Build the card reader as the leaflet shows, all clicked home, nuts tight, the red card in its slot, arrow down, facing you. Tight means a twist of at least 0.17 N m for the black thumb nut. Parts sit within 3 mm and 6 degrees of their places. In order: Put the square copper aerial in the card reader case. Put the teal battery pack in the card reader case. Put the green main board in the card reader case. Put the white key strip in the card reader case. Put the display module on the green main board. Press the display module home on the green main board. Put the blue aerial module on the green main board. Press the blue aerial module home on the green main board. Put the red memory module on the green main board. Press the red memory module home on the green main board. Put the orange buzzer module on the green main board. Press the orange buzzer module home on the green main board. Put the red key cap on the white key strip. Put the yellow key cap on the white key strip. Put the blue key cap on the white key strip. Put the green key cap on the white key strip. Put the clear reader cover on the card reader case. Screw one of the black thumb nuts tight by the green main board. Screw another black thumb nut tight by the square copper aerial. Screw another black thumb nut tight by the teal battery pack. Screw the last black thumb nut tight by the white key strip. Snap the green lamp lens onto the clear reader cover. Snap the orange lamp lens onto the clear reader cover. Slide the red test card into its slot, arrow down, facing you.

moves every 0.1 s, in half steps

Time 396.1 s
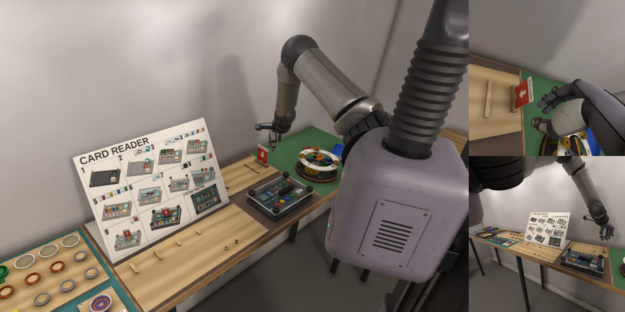C531 R545644520501600500508500600014t513526604i520553605m505553605r492534555e541542450

R475500538501580502500
R475500538502580499500
R475502538500578500500
R475506538500570500500
R478512535500558500500
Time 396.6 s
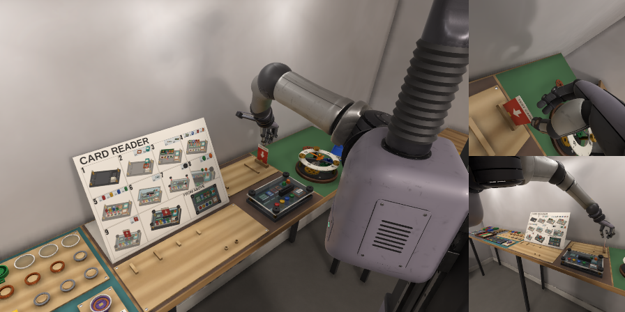C531 R539645529500600499562500578014t513526604i520553605m505553605r492534555e530560447

R487508523502536499500
hold
hold
R501496497500500500500
R501498497
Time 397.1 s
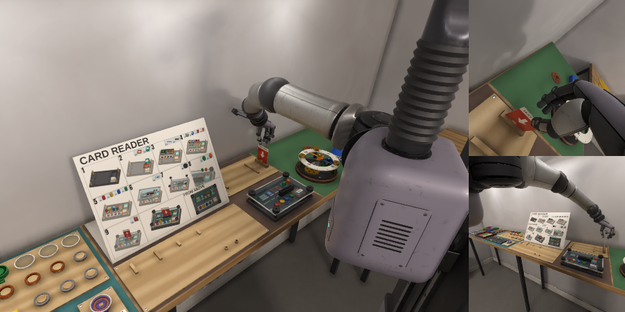C531 R537646532500600500574500567014t513526604i520553605m505553605r492534555e531567449

hold
R501500497
R504508494
R506518492500502500500
R506526492
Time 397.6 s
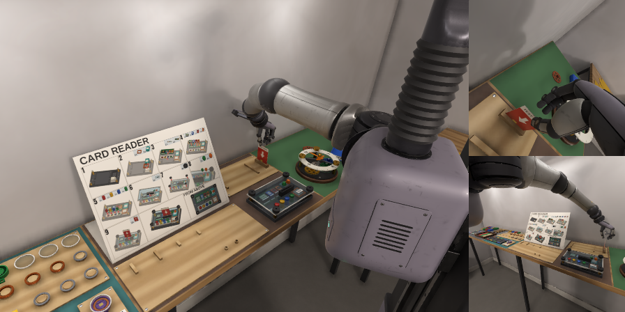C531 R538647532500600500574500567014t513526604i520553605m505553605r492534555e531568449

R504530494
R503528497
R501522497
R501512497
R499504498
